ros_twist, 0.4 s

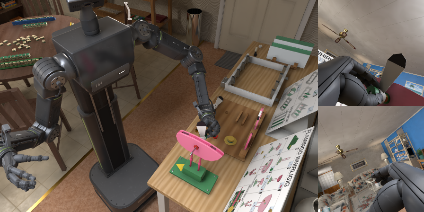R 345 -409 385, 67 70 -24, 73 -58 35, 81, tips 13 -10 103, 18 89 104, 3 90 105, -11 90 102, -24 88 86. L 533 139 223, 23 -97 0, -82 -19 -54, 12, tips 15 -25 104, 20 -46 105, 5 -54 105, -8 -33 53, -17 -33 48. Base. Camera 868 -386 981, -54 47 -70, 69 73 -4

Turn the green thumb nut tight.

right_twist: {linear: {x: 0.000, y: 0.000, z: 0.000}, angular: {x: 0.00, y: 0.00, z: 0.00}}
right_gripper: {position: 0.081}
right_thumb: {thumb_x: 0.000, thumb_y: 0.000, thumb_z: 0.000}
right_index: {index_x: 0.000, index_y: 0.000, index_z: 0.000}
right_middle: {middle_x: 0.000, middle_y: 0.000, middle_z: 0.000}
right_ring: {ring_x: 0.000, ring_y: 0.000, ring_z: 0.000}
right_little: {little_x: 0.000, little_y: 0.000, little_z: 0.000}
left_twist: {linear: {x: 0.000, y: 0.000, z: -0.001}, angular: {x: 0.02, y: -0.06, z: 0.01}}
left_gripper: {position: 0.000}
left_thumb: {thumb_x: 0.000, thumb_y: 0.000, thumb_z: 0.000}
left_index: {index_x: -0.001, index_y: 0.003, index_z: 0.000}
left_middle: {middle_x: -0.001, middle_y: 0.003, middle_z: -0.002}
left_ring: {ring_x: 0.000, ring_y: -0.001, ring_z: -0.006}
left_little: {little_x: -0.001, little_y: 0.002, little_z: -0.002}
cmd_vel: {linear: {x: 0.000, y: 0.000}, angular: {z: 0.000}}
